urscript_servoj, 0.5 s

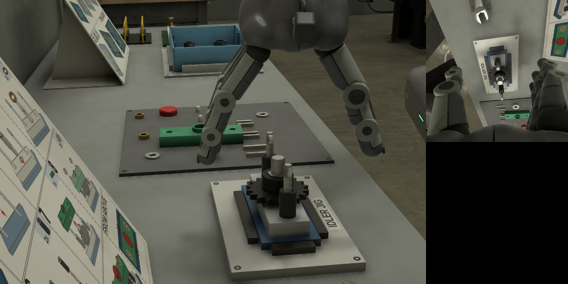R joints -32 13 19 110 -24 68 32, 367 361 1000, 0 0 -100, 100 5 0, 152, tips 0 -89 178, 30 92 178, 0 89 179, -30 92 177. Torso joints 695. Camera 372 994 1231, 12 -93 -35, -99 -12 -2
servoj([-0.5639, 0.2207, 0.3390, 1.9193, -0.4115, 1.1940, 0.5639])
rq_move(0)
set_thumb([0.000, -0.089, 0.178])
set_index([0.030, 0.092, 0.178])
set_middle([0.000, 0.089, 0.179])
set_ring([-0.030, 0.092, 0.177])
set_torso([0.695])

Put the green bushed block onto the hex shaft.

servoj([-0.5341, 0.1669, 0.3018, 1.9242, -0.4006, 1.2477, 0.6385])
rq_move(32)
set_thumb([0.000, -0.078, 0.176])
set_index([0.030, 0.076, 0.178])
set_middle([0.000, 0.076, 0.178])
set_ring([-0.030, 0.075, 0.178])
